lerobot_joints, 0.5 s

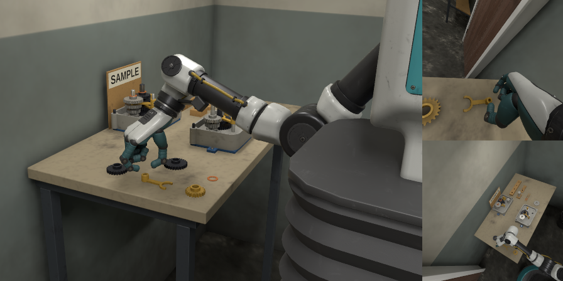R joints 31 -2 81 30 -89 -54, 555 -125 826, 1 0 -100, 50 86 0, 14, tips 17 26 107, 17 68 108, 6 43 74, -10 40 66, -21 39 59. Torso joints 359. Base. Camera -7 624 1261, 44 -82 -36, -88 -48 4
{"j1.pos": 31.2, "j2.pos": -1.8, "j3.pos": 80.6, "j4.pos": 29.5, "j5.pos": -88.9, "j6.pos": -54.2, "grip.pos": 15, "thumb_x.pos": 17.0, "thumb_y.pos": 26.5, "thumb_z.pos": 106.7, "index_x.pos": 17.1, "index_y.pos": 68.1, "index_z.pos": 107.8, "middle_x.pos": 6.0, "middle_y.pos": 43.4, "middle_z.pos": 74.1, "ring_x.pos": -10.2, "ring_y.pos": 39.9, "ring_z.pos": 66.1, "little_x.pos": -21.1, "little_y.pos": 39.1, "little_z.pos": 59.4, "t1.pos": 358.6, "forward.pos": 0.0, "left.pos": 0.0, "turn_left.pos": 0.0}

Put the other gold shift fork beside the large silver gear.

{"j1.pos": 31.6, "j2.pos": -1.6, "j3.pos": 76.6, "j4.pos": 29.2, "j5.pos": -86.2, "j6.pos": -55.3, "grip.pos": 15, "thumb_x.pos": 17.3, "thumb_y.pos": 25.7, "thumb_z.pos": 106.7, "index_x.pos": 17.1, "index_y.pos": 68.6, "index_z.pos": 107.6, "middle_x.pos": 6.1, "middle_y.pos": 43.9, "middle_z.pos": 73.8, "ring_x.pos": -10.3, "ring_y.pos": 39.8, "ring_z.pos": 65.9, "little_x.pos": -21.4, "little_y.pos": 39.4, "little_z.pos": 59.2, "t1.pos": 358.6, "forward.pos": -0.1, "left.pos": 0.1, "turn_left.pos": 0.0}
